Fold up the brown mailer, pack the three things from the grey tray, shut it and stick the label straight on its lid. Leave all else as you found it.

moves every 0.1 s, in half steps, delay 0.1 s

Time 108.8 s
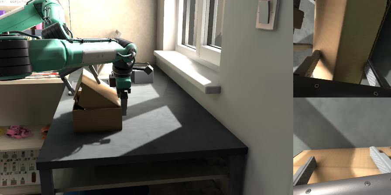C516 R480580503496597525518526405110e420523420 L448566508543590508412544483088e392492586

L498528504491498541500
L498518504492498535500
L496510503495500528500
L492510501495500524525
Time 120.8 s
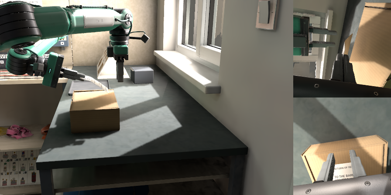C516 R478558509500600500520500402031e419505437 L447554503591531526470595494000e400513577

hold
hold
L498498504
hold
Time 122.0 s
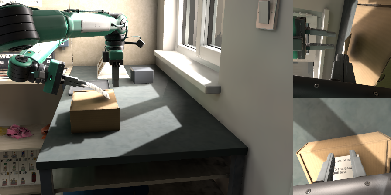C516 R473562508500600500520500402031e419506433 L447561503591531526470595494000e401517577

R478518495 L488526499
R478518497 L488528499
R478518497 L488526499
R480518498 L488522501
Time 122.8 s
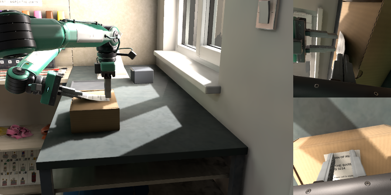C516 R467573507500600500520500402031e419510427 L444570503592531526470595494000e402524575

R498508502 L498494502
L496490502
L496490500
L490492499e498488496
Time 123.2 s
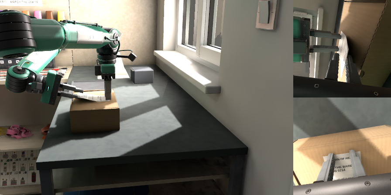C516 R467574507500600500520500402031e419510428 L444569503592531526470595493013e402523575

L466498496e499492490
L444504493500502500517e501510488
L450520494e502522482
R494508499 L470534496
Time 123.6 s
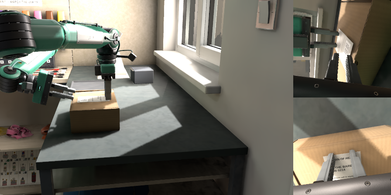C516 R467574507500600500520500402031e419510428 L436569501592531525470595494025e402523574

R480508498 L492532499
R463508493 L506514503
R453508492 L506504503
R449508490
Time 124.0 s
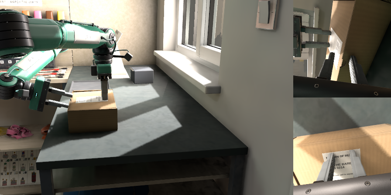C516 R463574506501600500520500402031e418510425 L434575501592531525469595494030e402527571

R451508490
R451508492e494498481
R449508492e494496483
R449508492e494500481 L503496504500498498500
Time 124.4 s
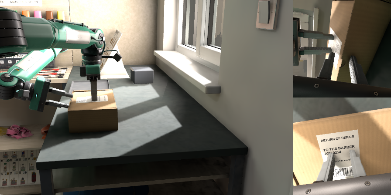C516 R454574504502600500520500402031e417508420 L434575501592532525469595494030e402527572

R449508492e496502485
R453508492
R468508494
hold
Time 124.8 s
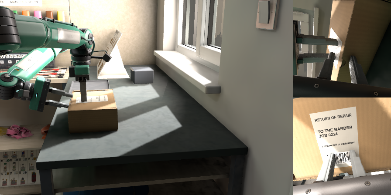C516 R445574503502600500520500402031e415507415 L434575501592531525469595494030e402527571

hold
hold
R496476500 L476482517500500504540e497462510
R497446496500500502540 L453468535499500512540e491424523
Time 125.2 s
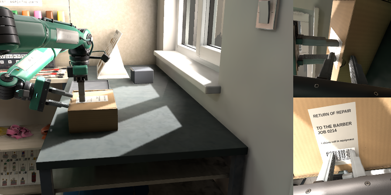C516 R444574502501600500520500402031e415507415 L434575501591532525469595494031e402527571

R504432484500500500540 L458468561497502522540e480402550
R510440469500500500540 L477474586497502528500e469398587
R518450454500500500520 L492478598496502532500e463424618
R519460446 L494478598494502532500e458458630
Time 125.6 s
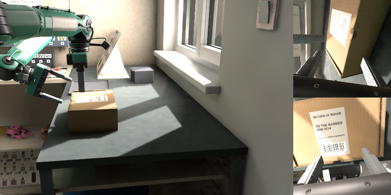C516 R446561497500600500520500402080e412502412 L427569516585547523453588492080e398507582

R521464442 L492478598494502532500
R519464442 L490476598496502532500
R519466442 L490476598496502532500e440510628
R519466442 L490476596494502532500
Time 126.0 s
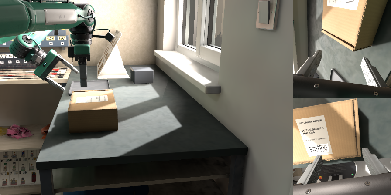C516 R450554484500600500520500402080e407501403 L425564537571567519433574490080e387501611

R519464442 L490478596494502530500
R519468446e483494478 L490478596496502530500
R510480467 L490476596496502532500
L491476588497502528500
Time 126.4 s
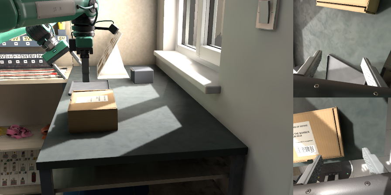C516 R455547472500600500520500402080e403501395 L423560558554583514417555489080e371503636

L493486556498500518500
L496496518499500506500
L498498500
R498498498
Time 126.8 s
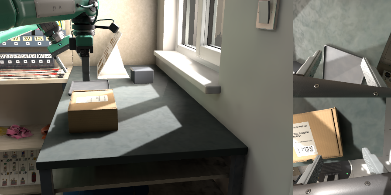C516 R455547472500600500520500402080e402500395 L422557568544589512412546489080e361505645

hold
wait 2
R498498502
hold
hold
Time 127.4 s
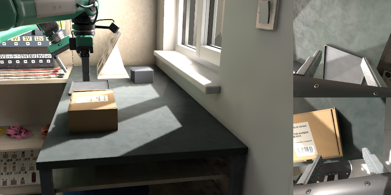C516 R455547472500600500520500402080e402500395 L422557568545589513412546489080e361505645

hold
hold
hold
hold
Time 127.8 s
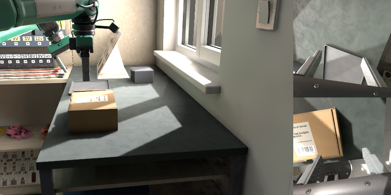C516 R455547472500600500520500402080e402500395 L422557568545589513412546489080e361505645

hold
hold
hold
hold
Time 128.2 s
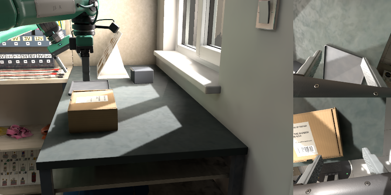C516 R455547472500600500520500402080e402500395 L422557568545589513412546489080e361505645

done
